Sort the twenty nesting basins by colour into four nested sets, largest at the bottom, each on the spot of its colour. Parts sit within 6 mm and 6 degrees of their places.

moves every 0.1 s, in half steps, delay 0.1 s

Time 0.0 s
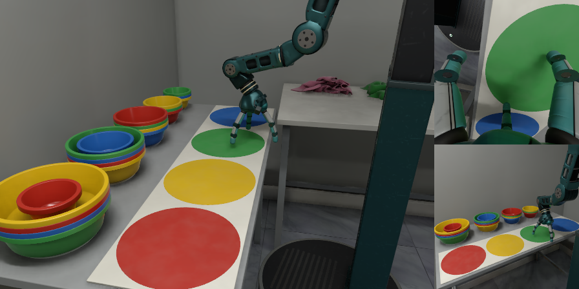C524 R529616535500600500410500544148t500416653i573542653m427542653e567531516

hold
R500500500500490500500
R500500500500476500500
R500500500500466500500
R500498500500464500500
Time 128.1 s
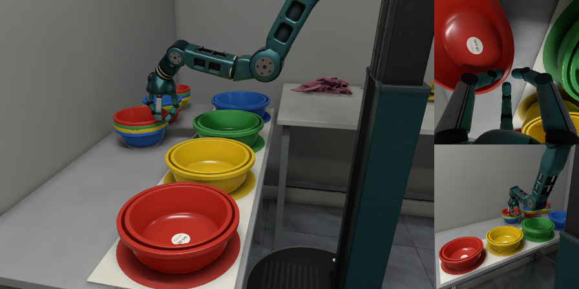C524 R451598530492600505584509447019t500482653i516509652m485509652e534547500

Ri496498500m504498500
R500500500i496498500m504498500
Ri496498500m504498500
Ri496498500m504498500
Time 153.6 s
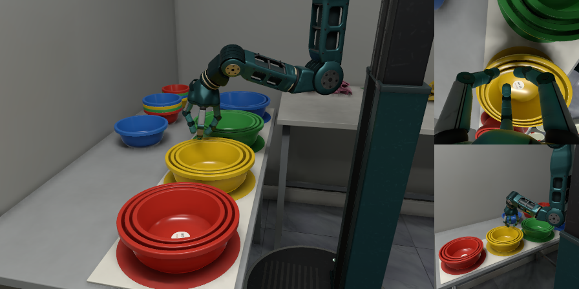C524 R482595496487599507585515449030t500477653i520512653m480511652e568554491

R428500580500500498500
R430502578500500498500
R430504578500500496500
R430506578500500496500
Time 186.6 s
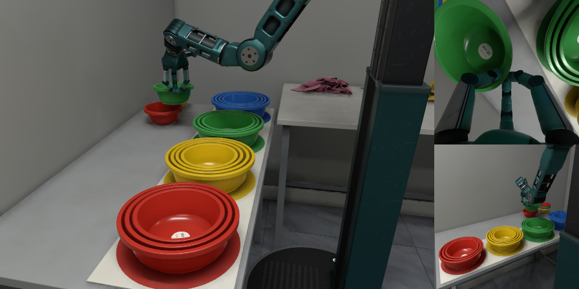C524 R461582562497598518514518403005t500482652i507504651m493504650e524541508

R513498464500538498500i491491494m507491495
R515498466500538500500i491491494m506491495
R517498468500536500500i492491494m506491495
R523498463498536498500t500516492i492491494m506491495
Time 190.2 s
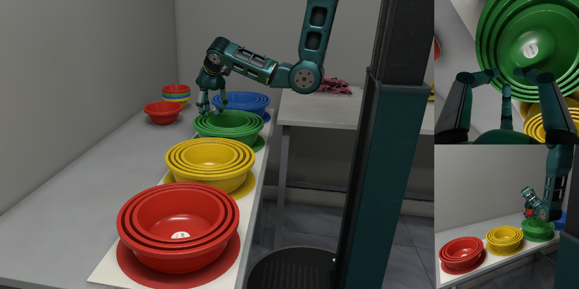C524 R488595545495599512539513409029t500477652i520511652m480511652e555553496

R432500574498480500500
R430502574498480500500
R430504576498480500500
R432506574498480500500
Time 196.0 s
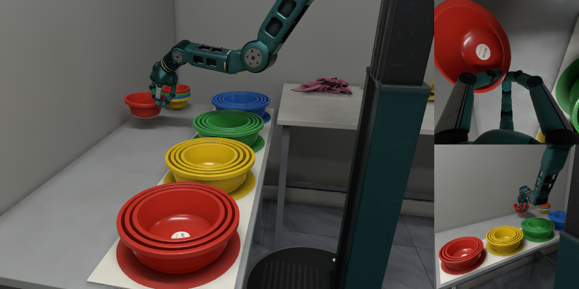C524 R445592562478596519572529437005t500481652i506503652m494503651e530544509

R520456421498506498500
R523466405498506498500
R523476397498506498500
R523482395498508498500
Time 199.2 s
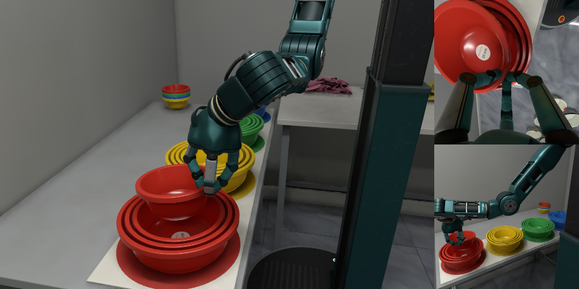C524 R495588392489599508581513443005t500481652i506503652m494503651e543531437

R500550500t500509496i488493492m511494493
R500534500t500503499i496498498m504498498
R500524502t500499500i501500500m499500500
R500512500t500499500m499501500
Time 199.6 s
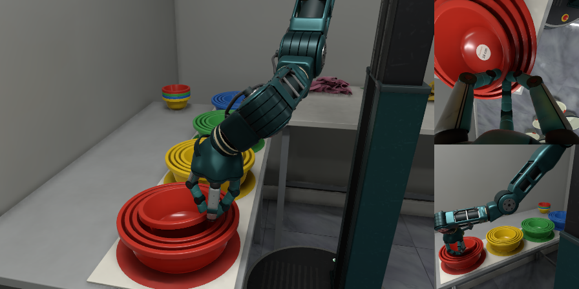C524 R495598391489599507582513444007t500480652i507504652m494504652e543530436

Rt500499500i501501500m499501500
Rt500498500i502501500m498501500
Rt500494500i506504500m494503500
Rt500495500i510506500m490506500
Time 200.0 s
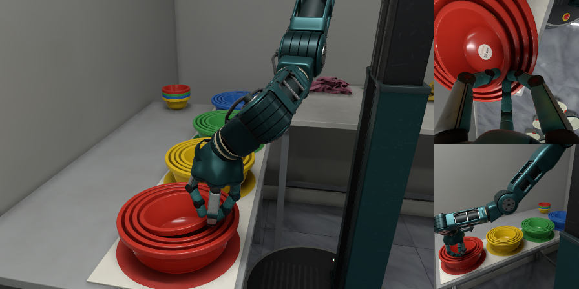C524 R495599391489599507582513444012t500477652i509505652m492505652e543530436

Rt500498500i509505500
R500498500t500502500m493504501
R500486500t500503500i503502501
R500472500t500504500
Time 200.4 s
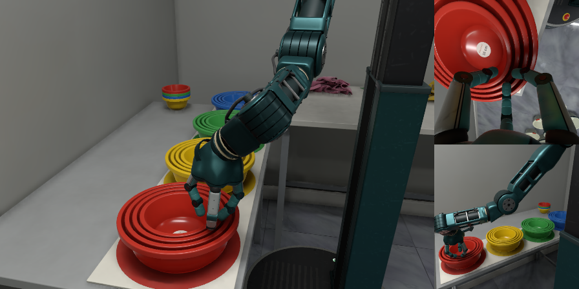C524 R495598391489599507582513444028t500475652i518510652m482510652e543530436

R500464502
R500464502
R500478502
hold
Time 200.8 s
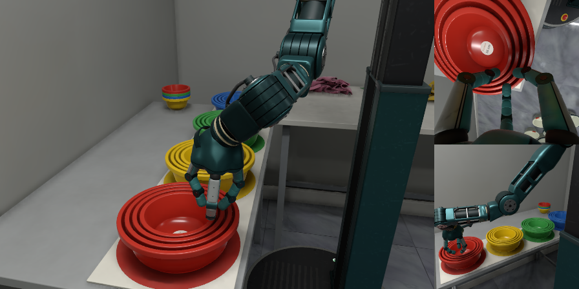C524 R495591391489599507582513444027t500478652i519511653m481511652e543532437

hold
hold
B500500499
B503500492
B507500479
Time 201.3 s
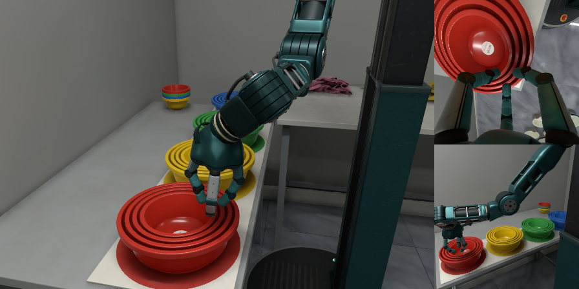C524 R494591392489599507582513444027t500478652i519511653m481511652e542531438

R496500502 B512500464
B517499451
B520499441
B522499435
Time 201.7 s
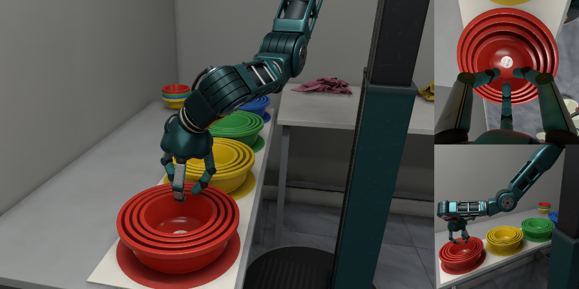C524 R478591405490599509574514434027t500478652i519511653m481511652e533531444

R500500502 B524499432
B524499430
R500500502 B523499433
B521499439
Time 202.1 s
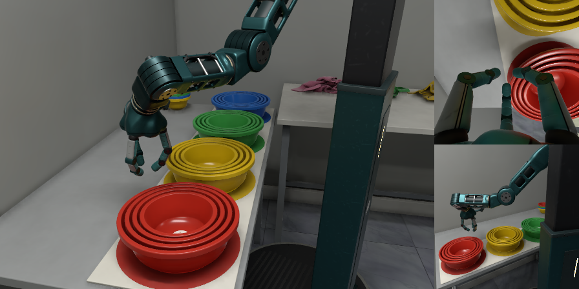C524 R451591438492599511557513419027t500478652i519511653m481511652e512532463

B517499448
R502498498 B513499460
B509499473
R504498496 B504500488
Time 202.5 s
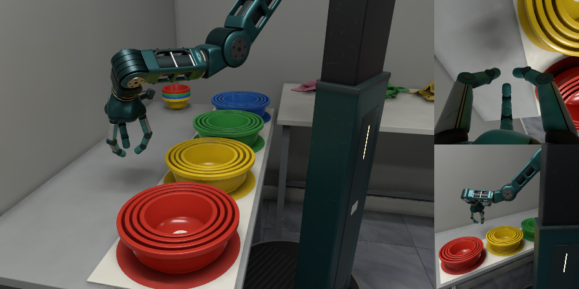C524 R440591457494599511546513412027t500478652i519511653m481511652e504531475

R504500496
R502500496
hold
hold
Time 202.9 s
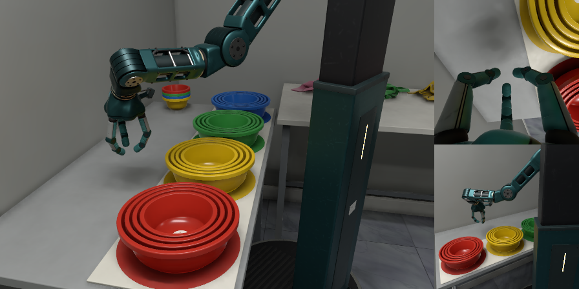C524 R440591457494599512546513412027t500478652i519511653m481511652e504531475

hold
R503498528500508500500t500499500i501501500m499501500
R508496556500516500500
R510498580500522500500t500499500
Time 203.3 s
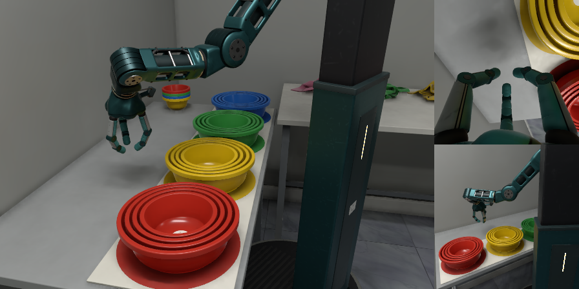C524 R441590463494599512540513409029t500477652i520511653m480511652e505534478

R511498596500526498500
R511498606500528498500
R511500606500530500500
R511500606500530500500
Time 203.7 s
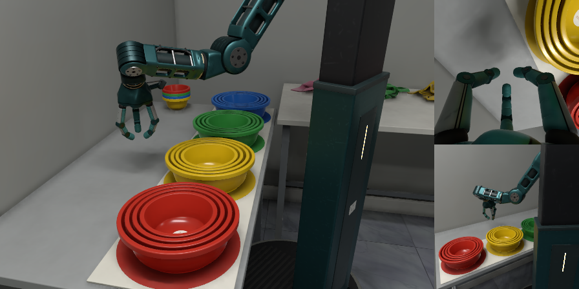C524 R443590485497599512520512403030t500477652i520512653m480512652e508540490

R513500606500528500500
R513500604500528500500
R511500604500528500500
R511500606500522500500
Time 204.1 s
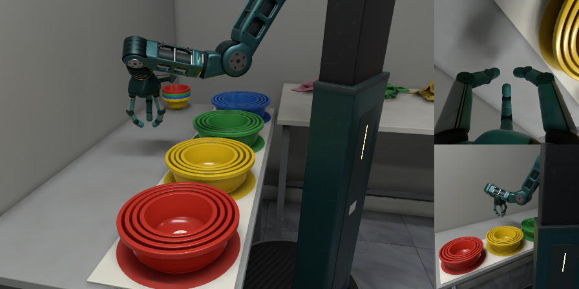C524 R446590509500599511499511401030t500477652i520512653m480512652e509543500

R513500606500516498500
R513500606
R511498606500500500500
R513500606500494502500
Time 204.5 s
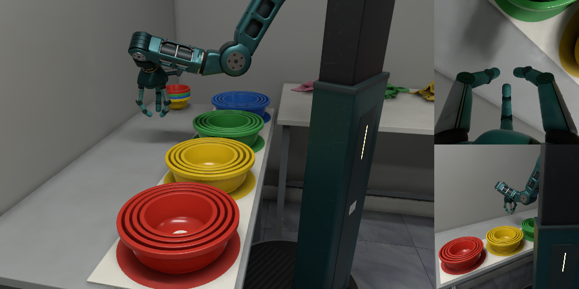C524 R448590532501599510492510401030t500477652i520512653m480512652e511545510

R513500606502488502500
R513500604502484500500
R513500604500484500500
R511498606500484500500
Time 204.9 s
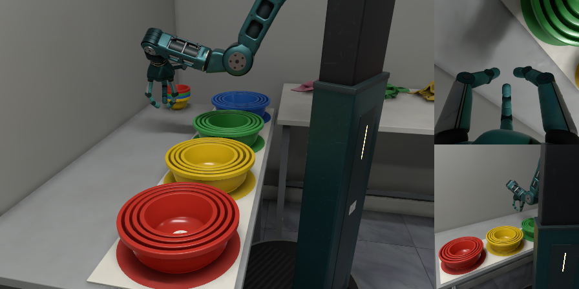C524 R451590555500600510503510400030t500477652i520512653m480512652e515546518

R511498606502482500500
R511500606502480502500
R513500604500480502500
R513500606500480500500
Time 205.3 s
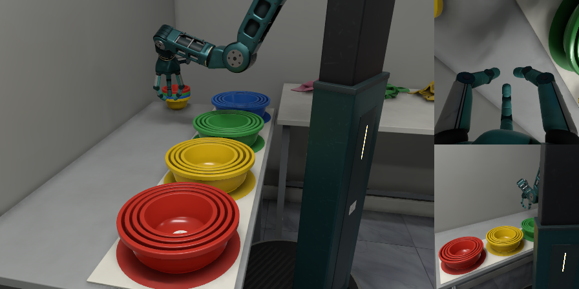C524 R454590579499600509517509402030t500477652i520512653m480512652e516545527

R511500606502482500500
R513502606500482502500
R511502604500480502500
R511502604500480500500
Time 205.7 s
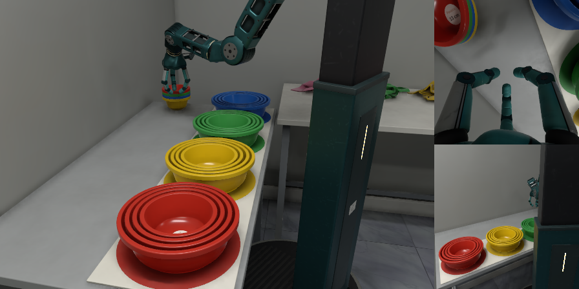C524 R456591602497600508531509405030t500477652i520512653m480512652e514541539

R511504600500482500500
R510506588502484502500
R508506572502486502500
R505508550500490500500
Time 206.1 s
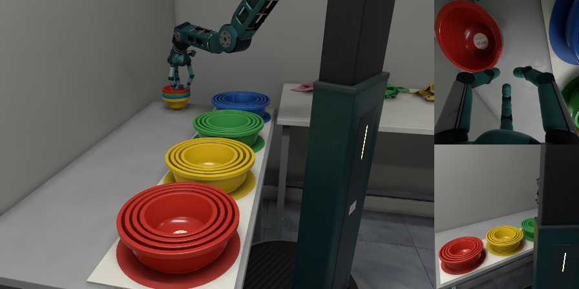C524 R459592622496600508543508410030t500477652i520512653m480512652e512533552

R503508530500494500500
R500506514
hold
hold
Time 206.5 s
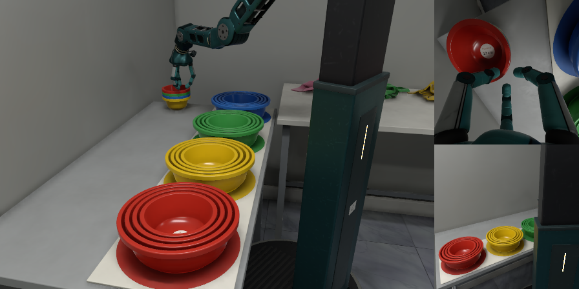C524 R459593626496600507545508411030t500477652i520512653m480512652e512530556

hold
hold
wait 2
R500500498
hold
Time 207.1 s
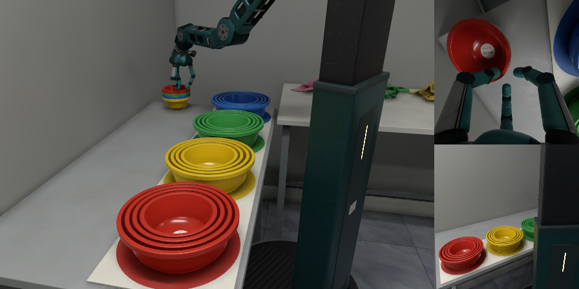C524 R459593626496600508545508411030t500477652i520512653m480512652e512530556

hold
hold
R500514500
R500528500t500503500i497498500m502499500
R500532500t500505500i495497500m504498500
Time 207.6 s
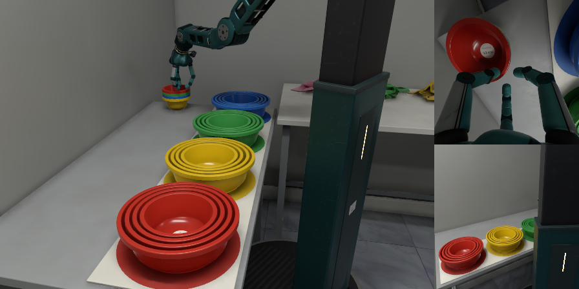C524 R459595626496600507545508411030t500477652i520512653m480512652e511530556

R500528502i495497500m504498500
R500518500t500505500i495497499m504497500
R500510500t500499500i495497499m504497500
Rt500499500i495497500m504497500
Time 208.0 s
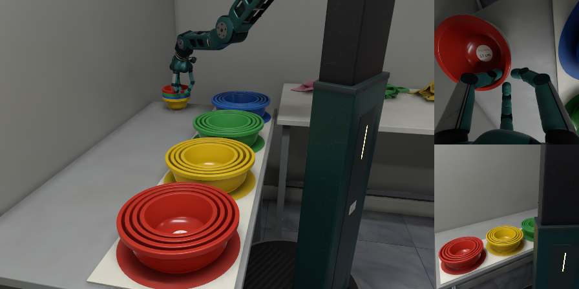C524 R459600626496600508545508411018t500483653i514508653m484509653e511529557

Ri496498500m505497500
Ri496498500m505497500
Ri495497500m505497500
Ri497499500m505497500
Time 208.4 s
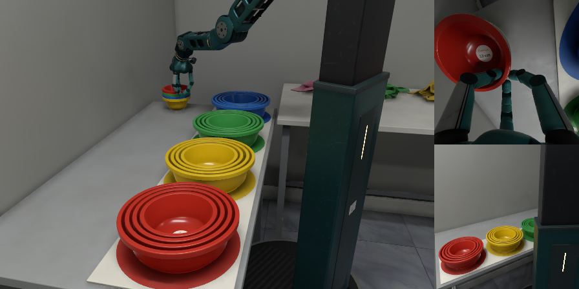C524 R459601626496600508545509411012t500480653i510506653m490506653e511529557

Rm501499499
Rt500507498i493496496m506496496
Rt500512495i487492491m512493492
R500498500502500502500t500515493i484490489m515491490
R500488498512500508500
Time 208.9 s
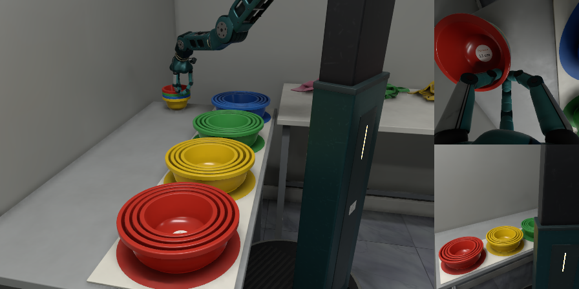C524 R459601626496600508545509411006t500481653i507504652m493504652e511529556

R502476496522500511500i486491490m513492491
R502464496522500509500i486491490
R502458498514500508500i486491491m512492492
R500452500506500504500
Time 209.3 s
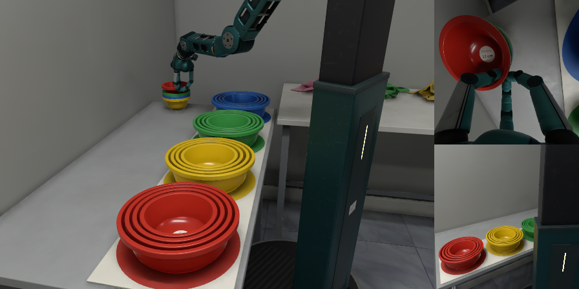C524 R459594626489597521544524414005t500481653i506504652m494504651e517538548

R500450502i487491491m512492492
R498458502i487491491m511492493
R500470500i487491491m511492493
R500484500i487490491m511492493
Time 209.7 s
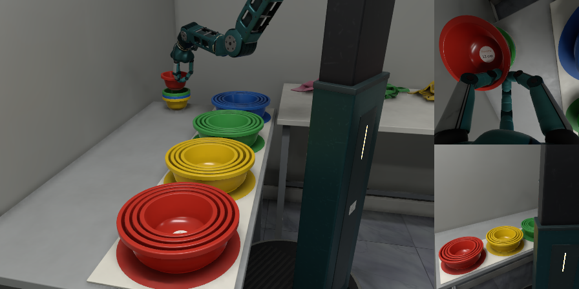C524 R459585626488597523544526414005t500481653i506504652m494504651e517538548

R500494500i487490491m511492493
Ri487490491m511492493
Ri487490491m511492493
R500500496t500515493i488490491m511492493
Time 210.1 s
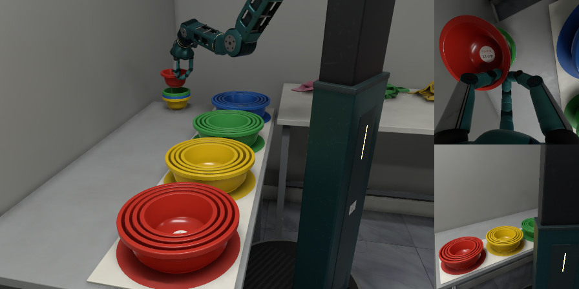C524 R459584626488597523544526414005t500481653i506504652m494504651e517538548

R503498474500498500500i488490491m511491493
R509494448500496500500i488490491m511491493
R512494420500494500500i488489491m510491493
R513496402498494498500i488489491m510491493
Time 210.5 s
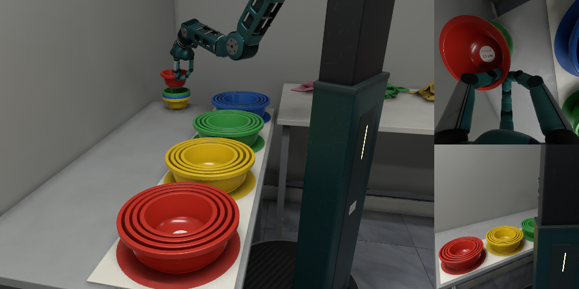C524 R460583618488597522546526415005t500481653i506504652m494504651e521543541

R515498394498494498500i488489491m510491493
R515500392498494498500i488489491m510491493
R515502392498494498500i488489491m510491493
R515500390496492498500i488489491m510491493
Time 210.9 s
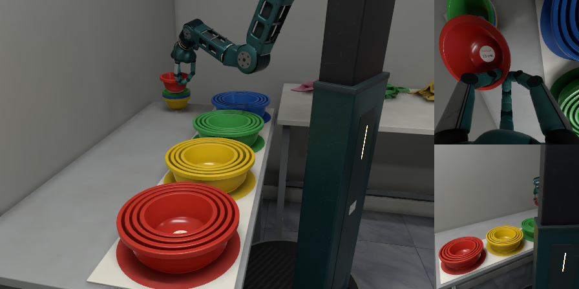C524 R463582594488597521550525417005t500481653i506504652m494504651e530550526

R515500390496492498500t500515492i489489491m510491493
R515500390498494498500i489488491m510491493
R515500390498494498500i489488491m509491493
R515502390496492498500i489488491m509491493
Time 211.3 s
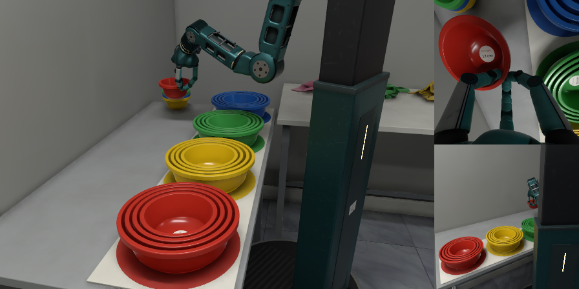C524 R467582570488597520554523419005t500482652i506504652m494504651e540554515

R515502392496492498500i489488491m509491493
R515502390496494498500i489488491m509491493
R513500390496494498500i489488491m509491493
R513500390498494498500i489488491m509491493
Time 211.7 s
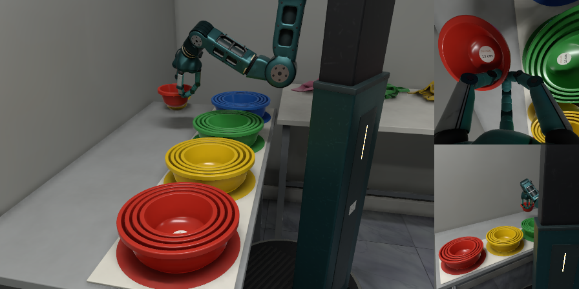C524 R470582546488598517559521422005t500482652i506504652m494504651e549554511

R513502390498492498500i489488491m509491493
R515502390496492498500i489488491m508491494
R515500390496494498500i489488491m508491494
R513502390496494498500i489488491m508491494
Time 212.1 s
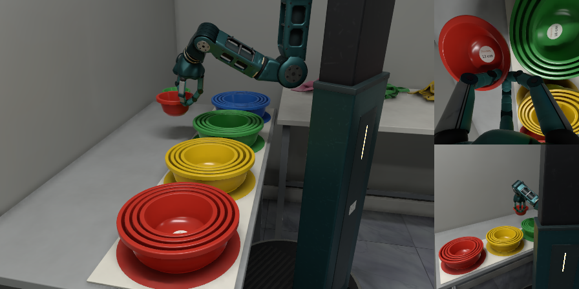C524 R474582522487598516563520425005t500482652i506504652m494504651e552554511

R513502390496492498500i490488491m508491494
R513502388496492498500i490488491m508491494
R513500388496492498500i490488491m508491494
R515500388498490496500i490488491m508491494
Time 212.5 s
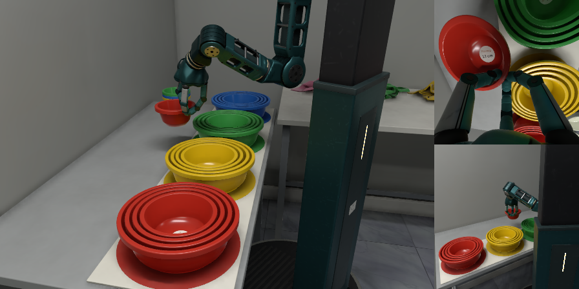C524 R477582498487598513567519428005t500482652i507504651m494504651e547554508

R515500388498490496500i490488491m507491494
R515500388496488498500i490488492m507491494
R517500389496484498500i490488492m507491494
R519500389498482498500i490488492m507491495
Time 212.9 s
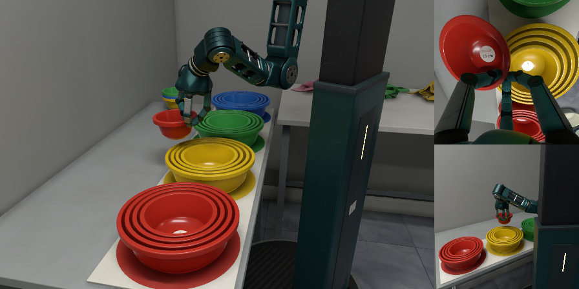C524 R481582473487599511573517434005t500482652i507504651m494504651e541553499

R519500389498482498500t500515492i490488492m507491495
R517500387496480496500i490487492m507491495
R517500387498484496500i490487492m507491495
R515500390498490498500i490487492m507491495
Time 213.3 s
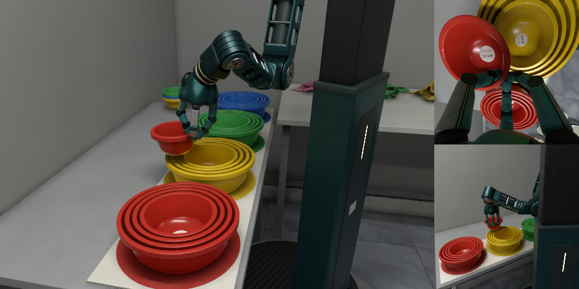C524 R485582449488599509582515445006t500482652i507504651m493504651e537550486

R515498390496490498500i491487492m507491495
R515498392496486498500i491487492m507491495
R517500391498482498500i491487492m506491495
R519500391498478498500i491487492m506491495
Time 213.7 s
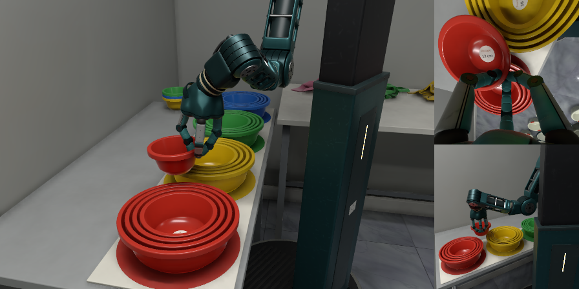C524 R488582428488599507586513451006t500482652i507504651m493504651e535545474

R519502393498478498500i491487492m506491495
R517508397498478498500t500516492i491487492m506491495
R512534420498482498500i491487492m506491495
R509558450498488500500i491487492m506491495
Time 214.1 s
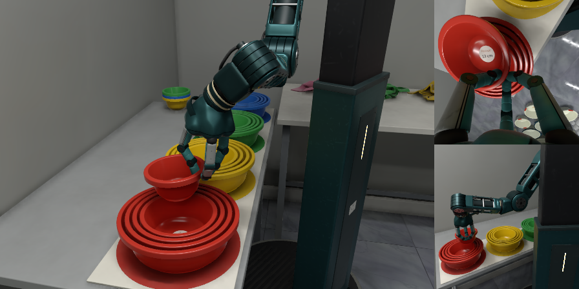C524 R492584401489599505594512468006t500482652i507504651m493504651e534532455

R503560478496494500500i491487492m506491495
R500550494t500512494i492492495m505494497
R500536502t500504498i498497498m501498499
R500524502t500499500i501500500m499500500
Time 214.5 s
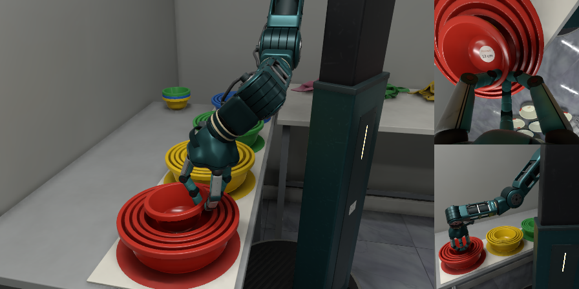C524 R493597397489599503595511471006t500482652i507504652m493504652e534530452

R500514500t500499500m499501500
Rt500499500i502501500m498501500
Rt500499500i502501500m498501500
Rt500495499i507504500m493504500
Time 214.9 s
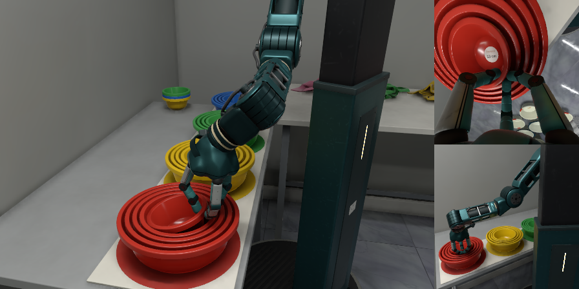C524 R493599397489599503595511471010t500479653i508505652m492505652e534529452

Rt500494499i510506500m490506500
Rt500497500m491505501
Rt500501501i506503501
Rt500503501
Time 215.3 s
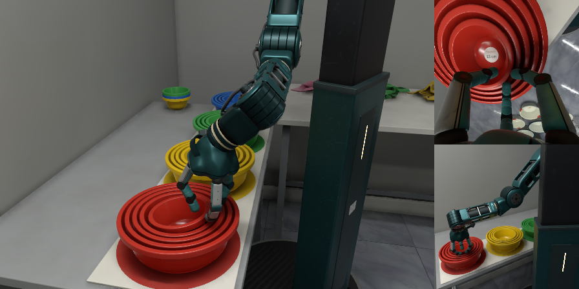C524 R493599397489599503595511471028t500474652i518510652m482510652e534529452

Rt500503500
hold
hold
R499488524500508500500i501501500m499501500
